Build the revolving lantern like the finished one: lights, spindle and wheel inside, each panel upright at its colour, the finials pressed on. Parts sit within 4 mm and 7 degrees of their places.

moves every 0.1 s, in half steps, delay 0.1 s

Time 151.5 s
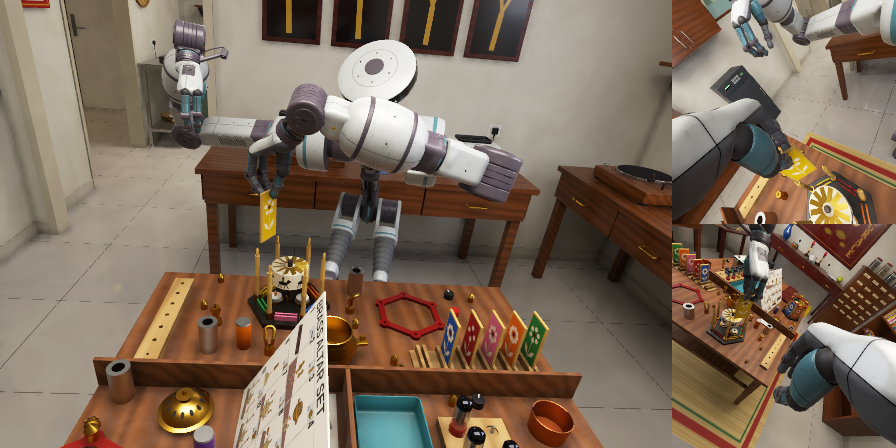C526 R405578558500600500513500401024t521535653i530580655m506581654e371608651 L468601494501600502584500446001t522451653i530429654m506430653e595576483

L479590513491500483500e468504500
L475586516489500481500e454494501
L469582520485500479500e440488506
L471592520484500475500e434498504
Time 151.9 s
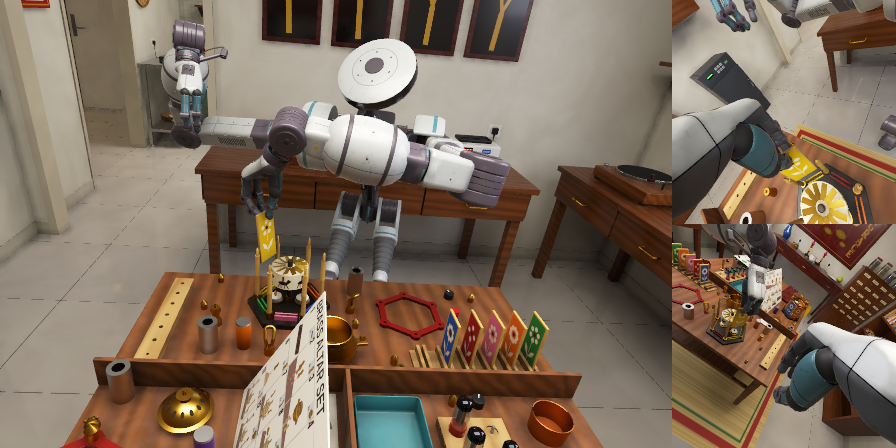C526 R405579558500600500513500401024t521535653i530580655m506581654e371609651 L465618496514599496583486446001t522451653i530429654m506430653e586577482

L471578518484500477500e436492508
L477582514487500481500e442506506
L483552509491500489500e460498507
L492542507495500492500
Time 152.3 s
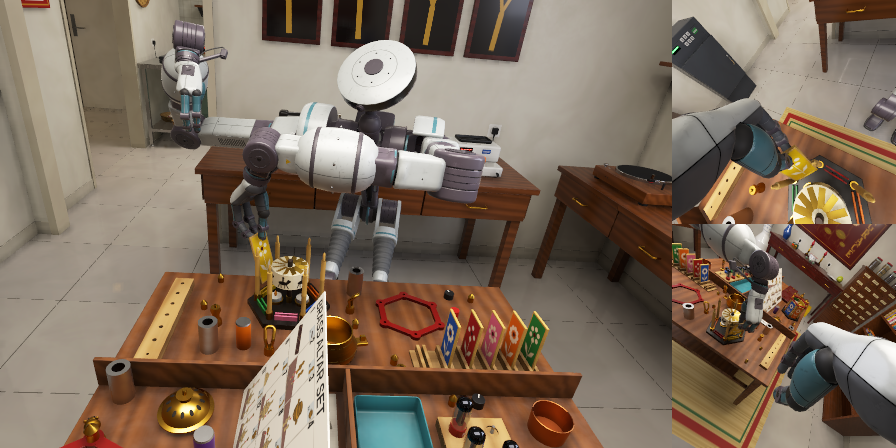C526 R405579557500600500513500401024t521535653i530580655m506581654e371609651 L459635498529595486579468448001t522451653i530429654m506430653e574577484

L498516502
hold
hold
hold
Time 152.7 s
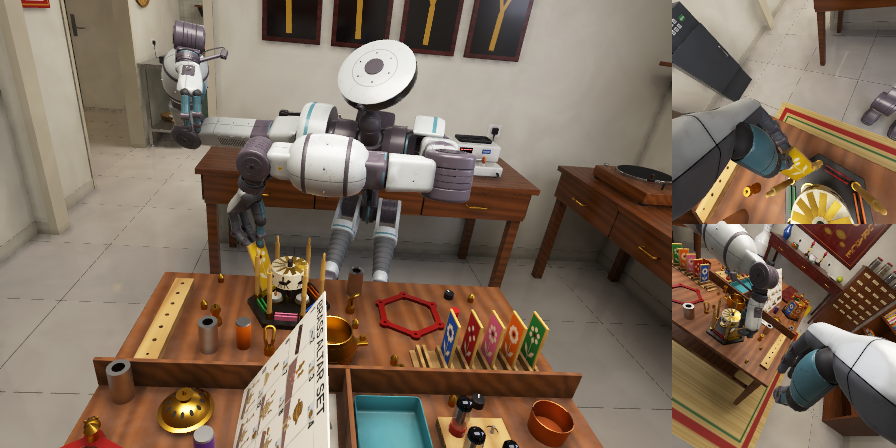C526 R405578557500600500513500401024t521535653i530580655m506581654e371608651 L459638499531594485579466448001t522451653i530429654m506430653e573577484

hold
L498498500
hold
L498506500
L498512502
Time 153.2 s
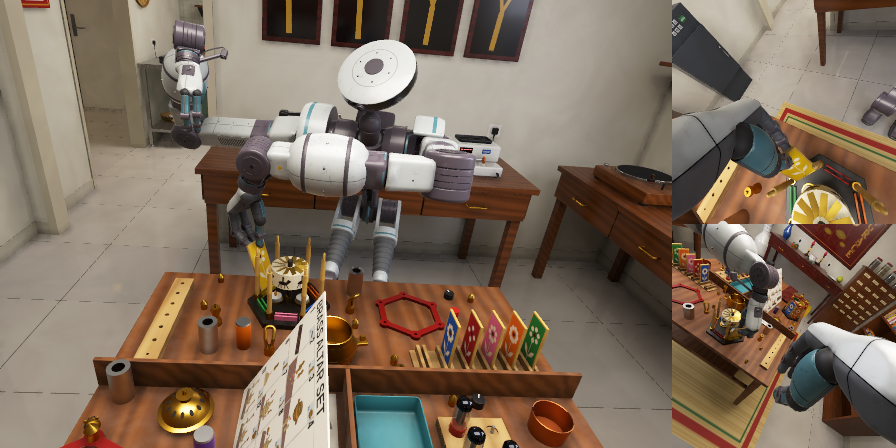C526 R405578558500600500513500401024t521535653i530580655m506581654e371608651 L459638499531594485579466448001t522451653i530429654m506430653e573577484

L496512504
L494506504500500502500
L506500496505500510500
L521496487509500517500
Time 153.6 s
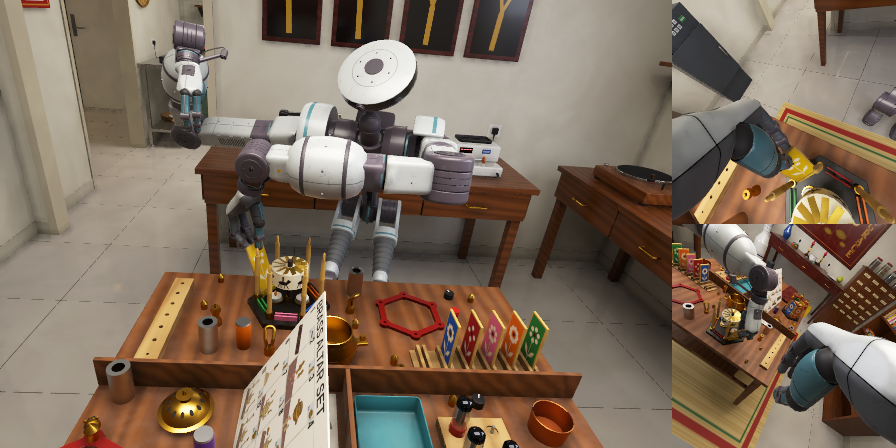C526 R405579558500600500513500401024t521535653i530580655m506581654e371608651 L458640499529595486579468448001t522451653i530429654m506430653e573579483

L535496478516500523500
L538500475518500527500e589552486
L538504475518500527500e590556490
L535506480516500525500e580556495
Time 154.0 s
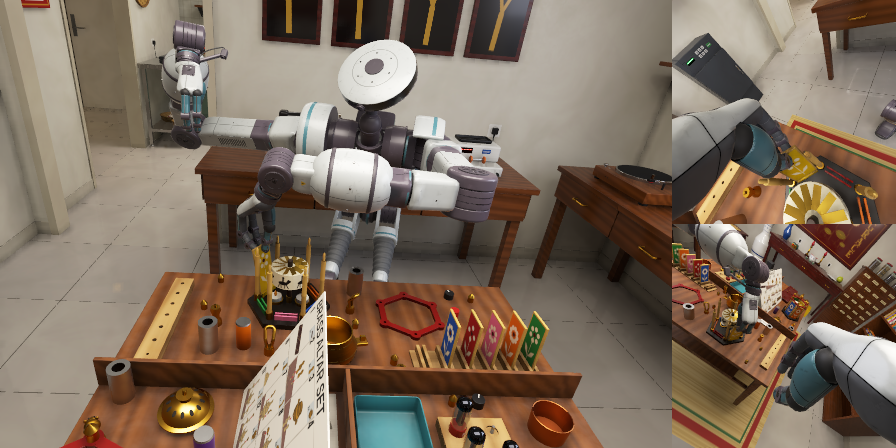C526 R405578557500600500513500401024t521535653i530580655m506581654e371609651 L465640495511599496583489446001t522451653i530429654m506430653e590589481

L525510486511500519500
L515510489507500512500
L506506496504500506500
hold
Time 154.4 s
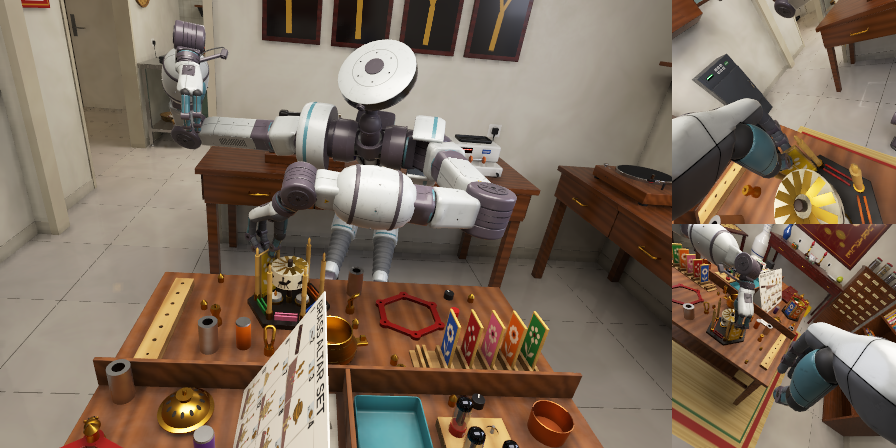C526 R405578557500600500513500401024t521535653i530580655m506581654e371608651 L468642493501600502584500445001t522451653i530429654m506430653e599597481

hold
L500500500
hold
hold
Lt500502499i500497500m500497500
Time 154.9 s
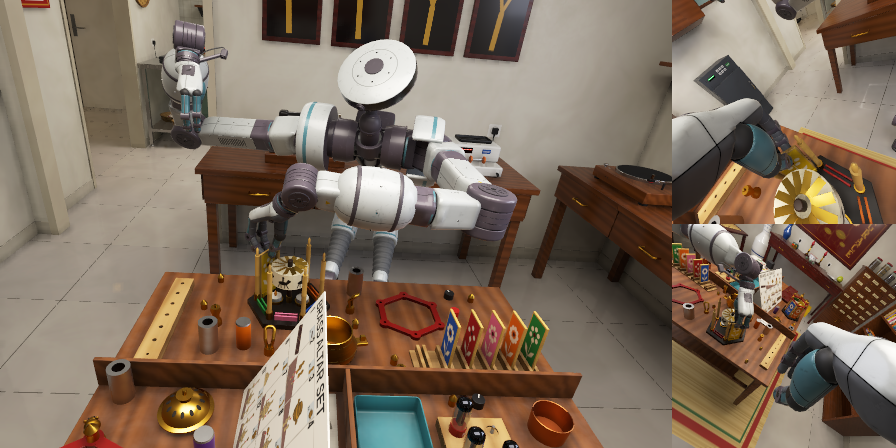C526 R405578557500600500513500401024t521535653i530580655m506581654e371608651 L468642493501600502584501445001t522451653i530429654m506430653e599597481

Li499497500m501497500
Lt501502499i499497500m501497500
Lt501503500i499497500m501497500
Lt499506501i500497500m500497500
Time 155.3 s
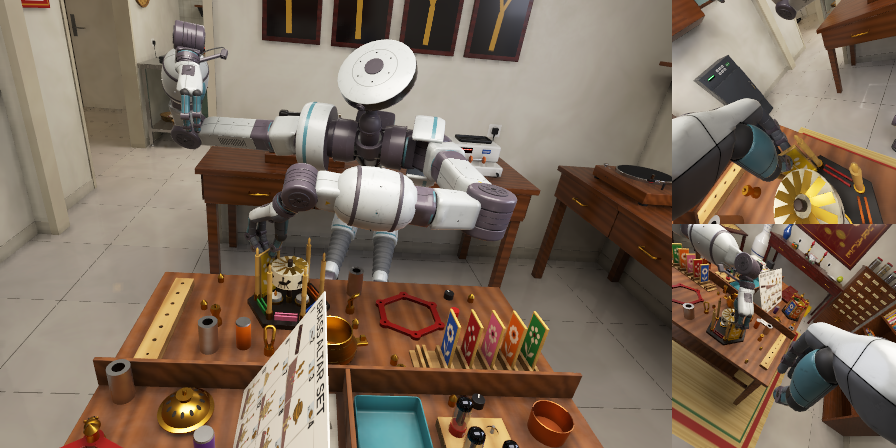C526 R405578558500600500513500401024t521535653i530580655m506581654e371608651 L468642493501600502584501445007t523453652i529425654m507426653e599597481

Lt497507501i501497500m499495501
hold
Lt498503500m499498501
Lt499502500
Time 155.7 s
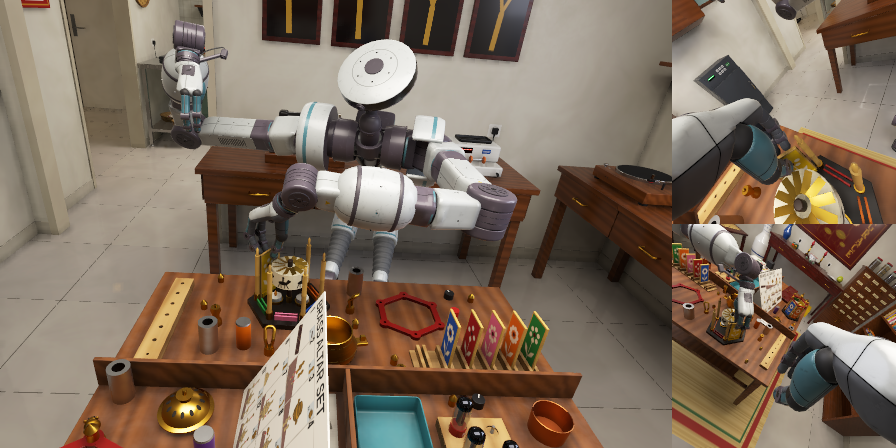C526 R405578557500600500513500401024t521535653i530580655m506581654e371608651 L468642493501600502584501445018t520460653i530422654m506422654e599597481

Lm500500501
hold
hold
hold
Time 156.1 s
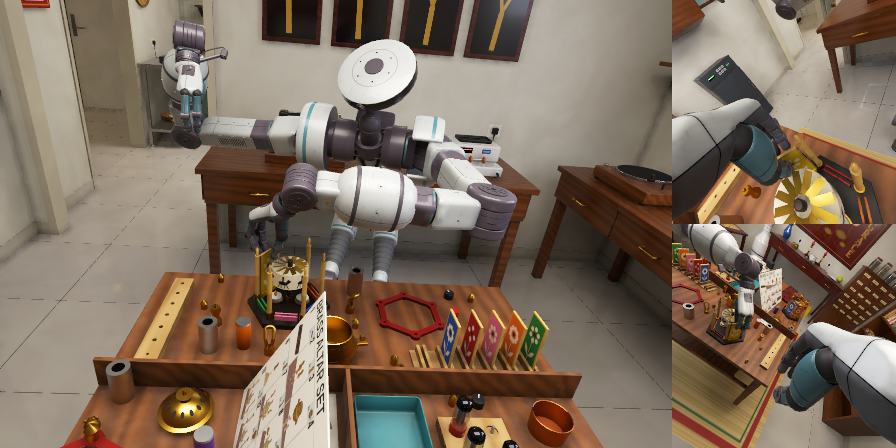C526 R405578557500600500513500401024t521535653i530580655m506581654e371608651 L468642493501600502584501445019t520461653i530422654m506422654e599597481

hold
L500474500t502501500
L502446498e498472500
L515428491500496500500e510460501
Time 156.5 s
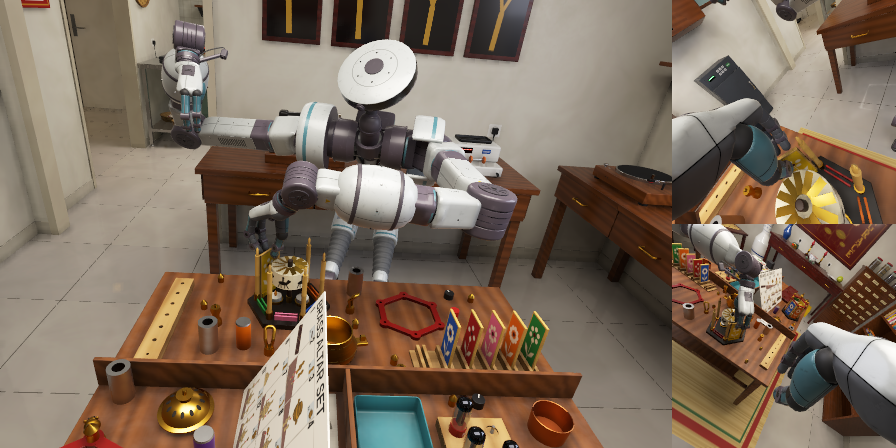C526 R405579557500600500513500401024t521535653i530580655m506581654e371608651 L468637493501600503584501445019t521462653i530422654m506422654e599594481

L535430482500494500500e534460504
L568446465500490500500e567474508
L597464449500488500500e597484514
L616484440500484500500e611498519
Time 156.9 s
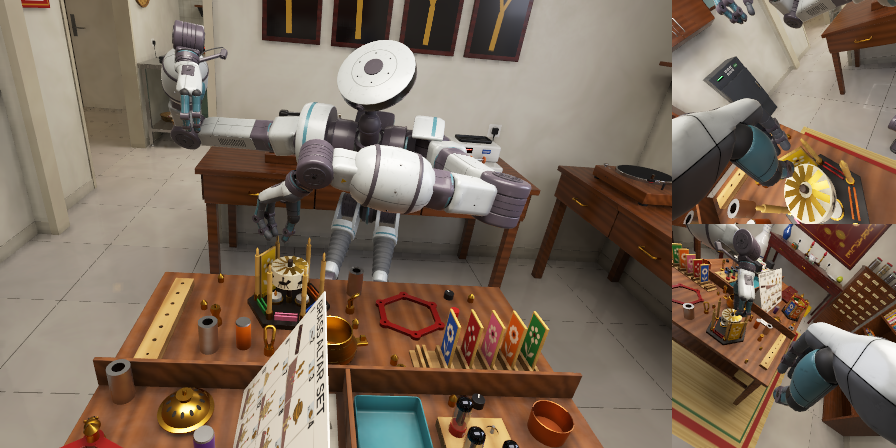C526 R405578558500600500513500401024t521535653i530580655m506581654e371609651 L481625487501600502587500451020t522462653i530422654m506422654e611589483

L618492438500482500500e616502524
L618500440500480498500e614504530
L618500438500480498500e609506535
L618500440498478498500e609508541
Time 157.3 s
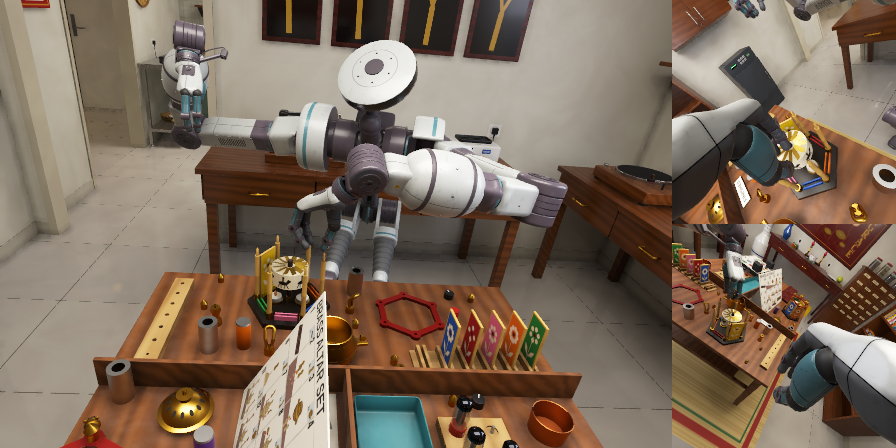C526 R405578557500600500513500401024t521535653i530580655m506581654e371609651 L505624475500600502593501463020t522462653i530422654m506422654e635589489

L620502438498478498500e601506543
L618500438500476498500e593502546
L618500438500476498500e587502548
L618500438498478500500e586504552
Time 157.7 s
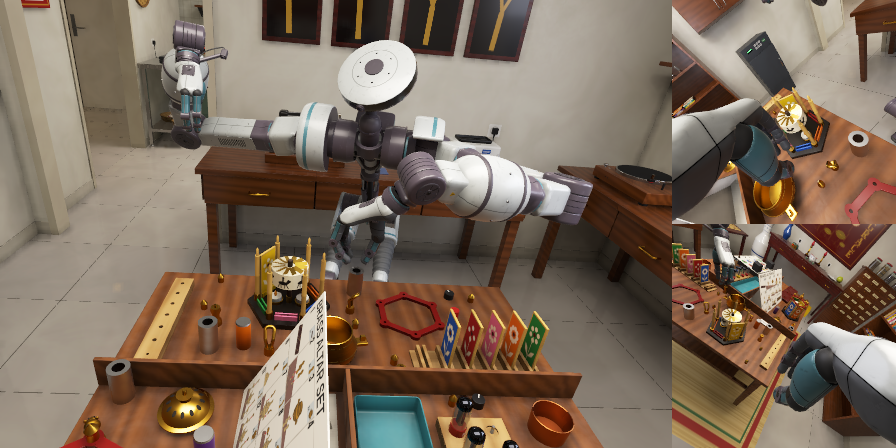C526 R405578557500600500513500401024t521535653i530580655m506581654e371609651 L530625463500600501598500479020t522462653i530422654m506422654e655591499

L618500438498478500500e576502551
L618500438500478498500e572504551
L618500438500480498500e561504548
L618502438498482498500e555506546
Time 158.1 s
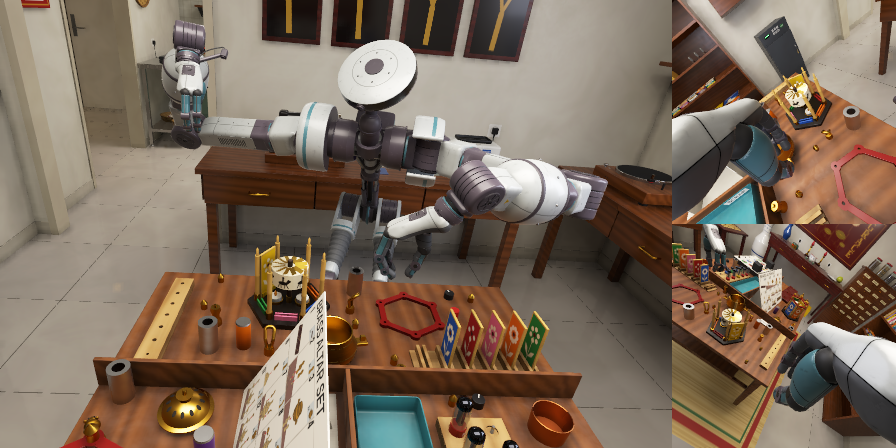C526 R405579558500600500513500401024t521535653i530580655m506581654e371609651 L555625451500600501600500494020t522462653i530422654m506422654e669592510

L616502440498484498500e547504541
L605520449500486498500e541510537
L587532456500488500500
L554542468498492500500
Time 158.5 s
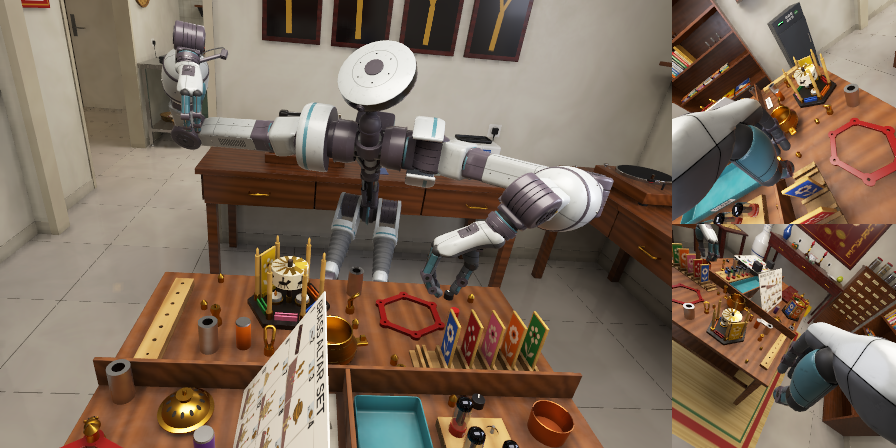C526 R405578557500600500513500401024t521535653i530580655m506581654e371608651 L576627441499600500600501504020t522462653i530422654m506422654e678594518

L529554484500496498500
L506534496
hold
L498500500
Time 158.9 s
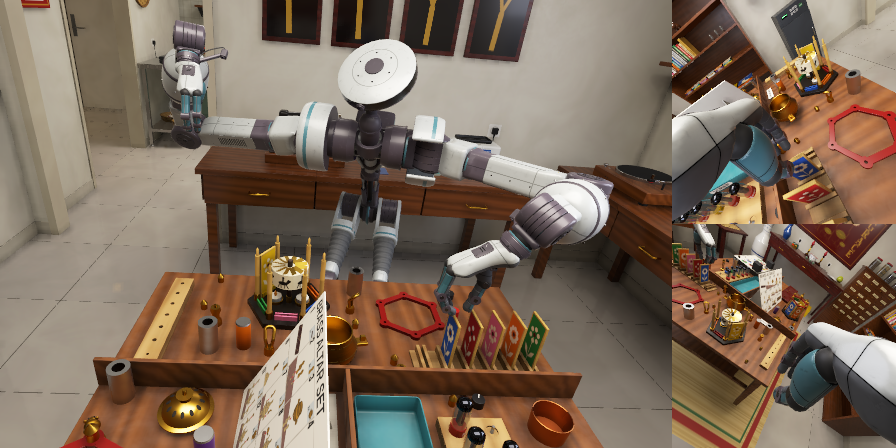C526 R405579557500600500513500401024t521535653i530580655m506581654e371608651 L580635439500600500600500506020t522462653i530422654m506422654e679597520

hold
hold
hold
L500520502
L500538502498500500500
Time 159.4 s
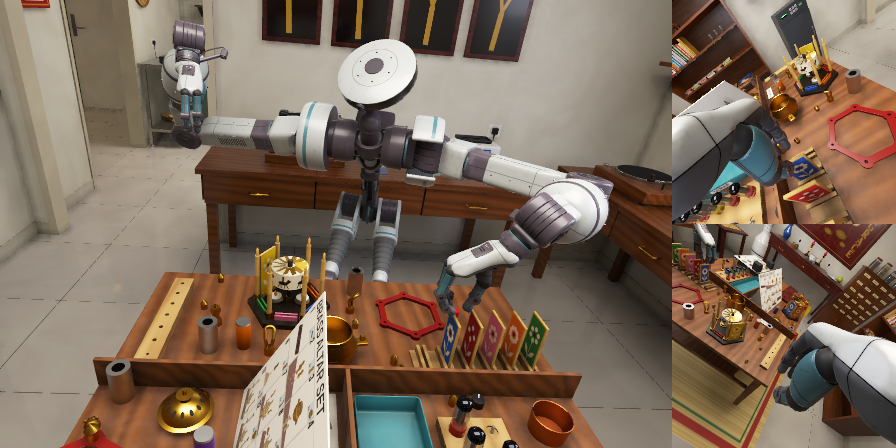C526 R405578557500600500513500401024t521535653i530580655m506581654e371608651 L580635439500600500600500506020t522462653i530422654m506422654e679597520

L500548502
L500538500e504506504
L500524500
hold
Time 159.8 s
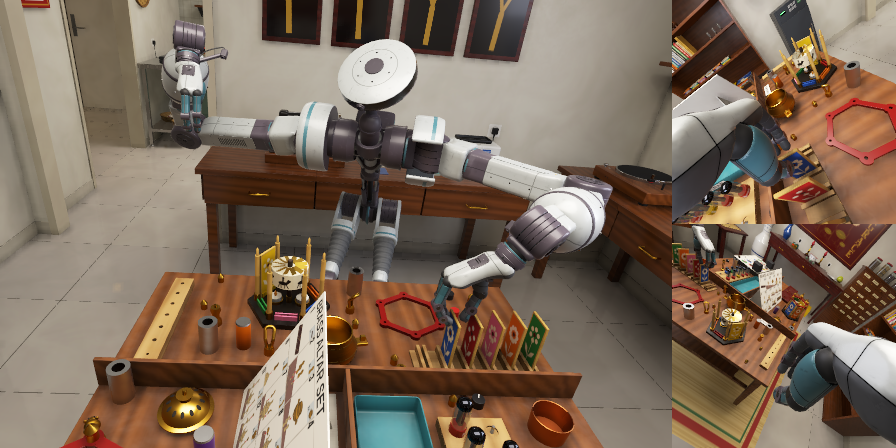C526 R405579557500600500513500401024t521535653i530580655m506581654e371609651 L580643439500600499600500506020t522462653i530422654m506422654e680599520

hold
hold
Lt500497501i500503500m500503500
Lt500496501m500505499
Lt500495500i501503500m500505499
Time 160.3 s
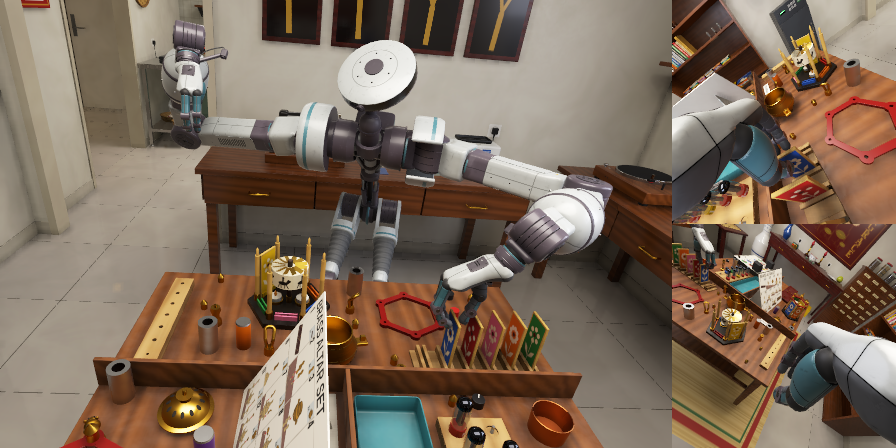C526 R405578558500600500513500401024t521535653i530580655m506581654e371609651 L580644439500600499600500506017t522461654i530423655m506423655e680599521

Lt501493499i500504499m500505498
Lt501492498i500505499m500505498
Lt501492499m500505498
Lt501493499i500504499m500505499
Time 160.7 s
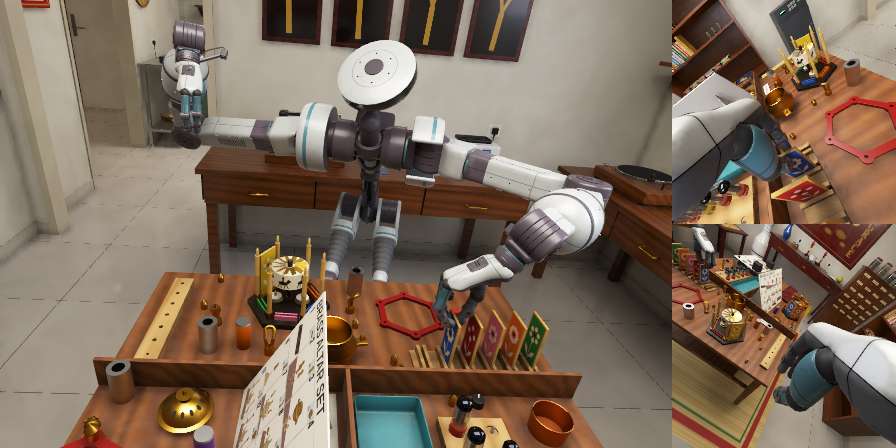C526 R405578558500600500513500401024t521535653i530580655m506581654e371609651 L580644439500600499600500506004t522453653i530428654m506429653e680599521

Lt500493499i500504499
Lt500491498i500504499m500505499
L500502500t500489497i500504499m500506498
Lt500488496m500506497
Li500505499
L500498500t499487496
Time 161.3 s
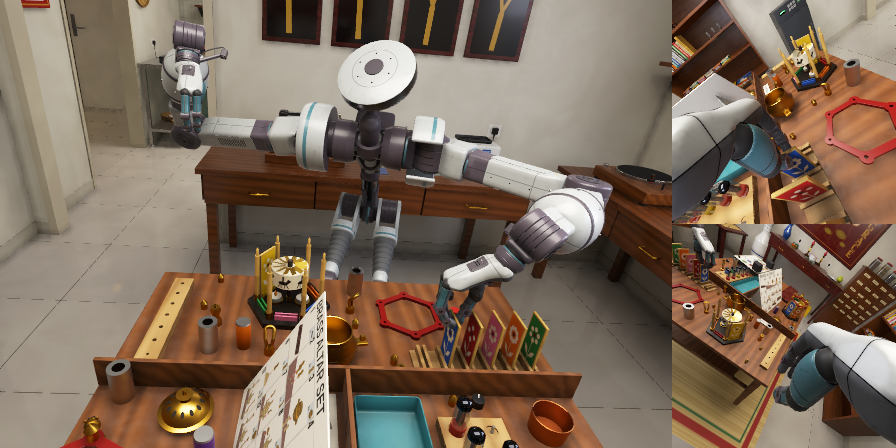C526 R405578558500600500513500401024t521535653i530580655m506581654e371609651 L580643439500600499600500506001t522451653i530429654m505430653e680599521

L500482500
L498460500
L484438507500502500500
L465424516500506500500e483474483
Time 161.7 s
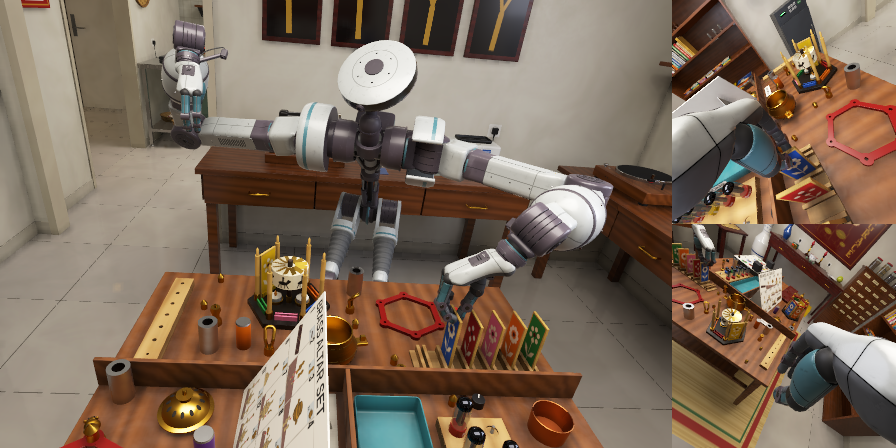C526 R405578557500600500513500401024t521535653i530580655m506581654e371609651 L579637439500600499600500506001t522451653i531429655m505430653e679597520

L434424530500512500500e468470468
L409430544500518500500e457468461
L391438551502522500500
L387436552500524500500
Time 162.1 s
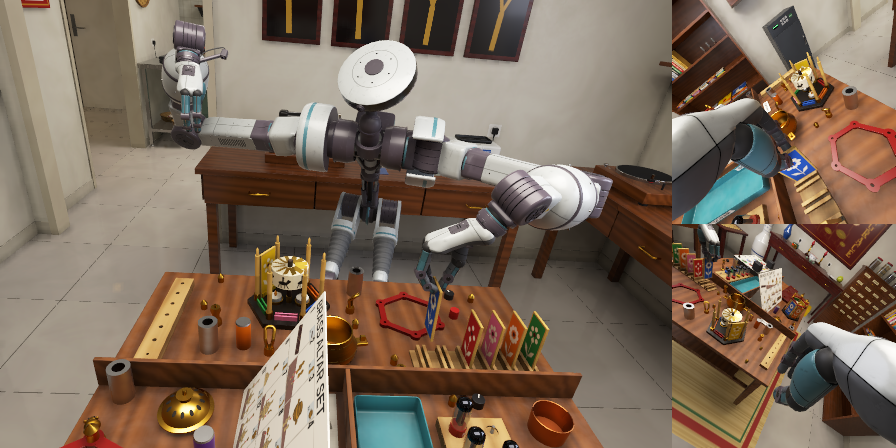C526 R405578557500600500513500401024t521535653i530580655m506581654e371608651 L562621447500600499600500494001t522451653i531429655m505430653e672591512

L389446554502526500500e428476445
L389442554500528500500e424470447
L389442554500528502500e420470449
L387442556500528502500e412470450
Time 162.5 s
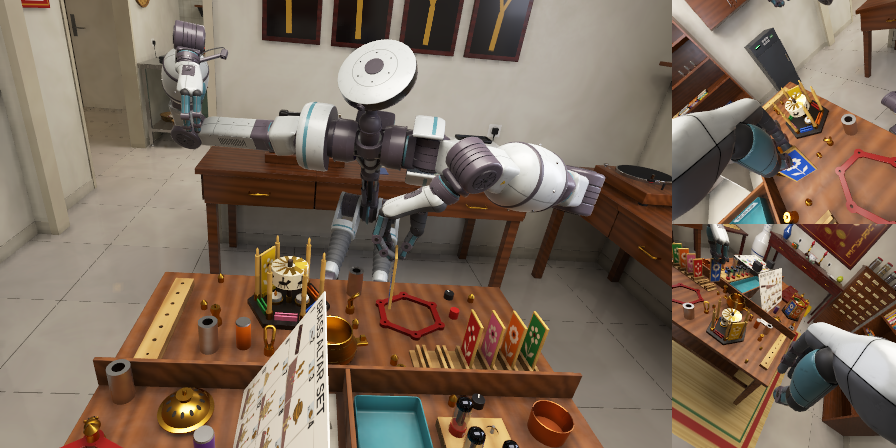C526 R405578557500600500513500401024t521535653i530580655m506581654e371608651 L539610457500600499597500475001t522451653i531429655m505430653e657586501

L389442554502526502500e409464454
L389442554502524500500
L391444551500522500500
L395452551500520500500e404468466
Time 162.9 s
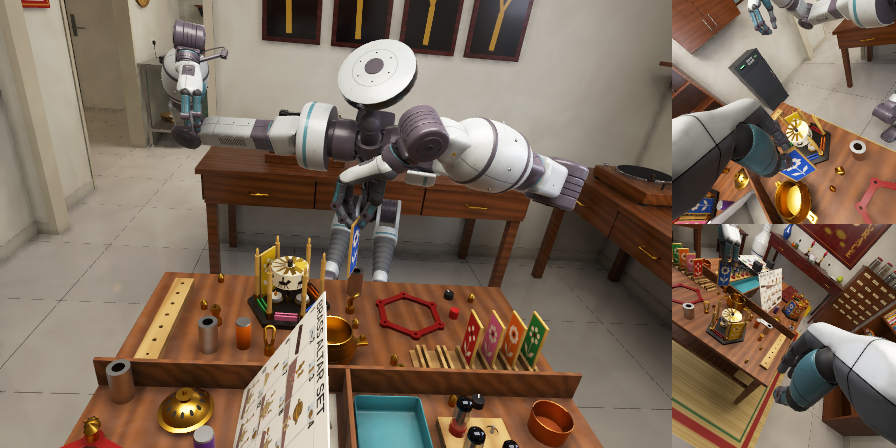C526 R405578558500600500513500401024t521535653i530580655m506581654e371608651 L516598468500600500591500459001t522451653i531429655m505430653e637579492

L411468542500516502500e420474477
L430488535500510502500e439486484
L457512521500506502500e467502490
L481530509
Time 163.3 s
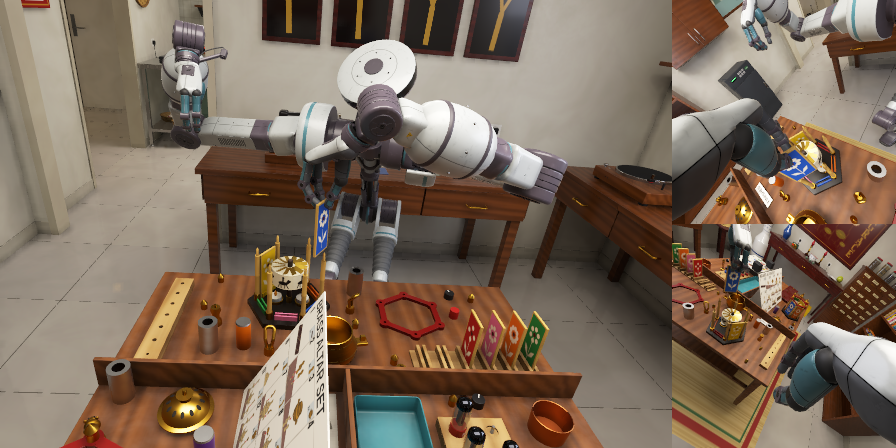C526 R405578558500600500513500401024t521535653i530580655m506581654e371608651 L501595475500600500587500451001t522451653i531429655m505430653e624575487

L496526502
hold
hold
hold
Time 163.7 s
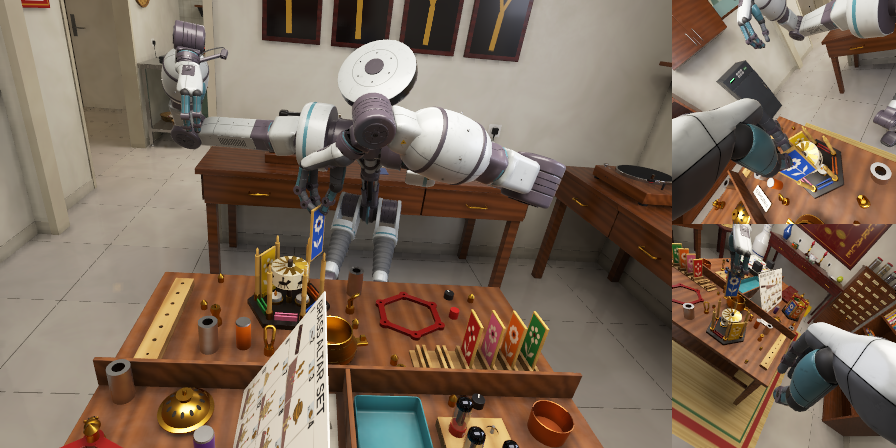C526 R405578557500600500513500401024t521535653i530580655m506581654e371608651 L500598475499600500587500451001t522451653i531429655m505430653e624577487

hold
hold
L500508498504506500500
L500520498508512499500
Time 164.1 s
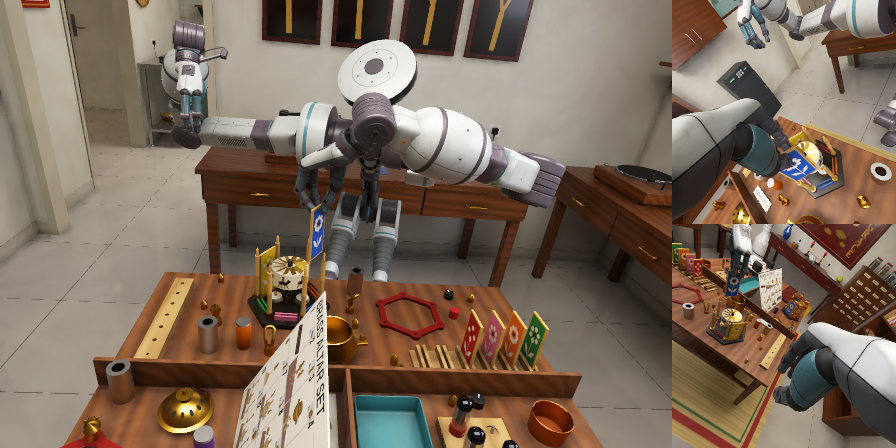C526 R405578558500600500513500401024t521535653i530580655m506581654e371608651 L500598475499600501586501450001t522451653i531429655m505430653e624578487

L506550496508510503500
L513578491509504509500e528558500
L523592486511500515500e544572505
L527586484513500521500e553582510
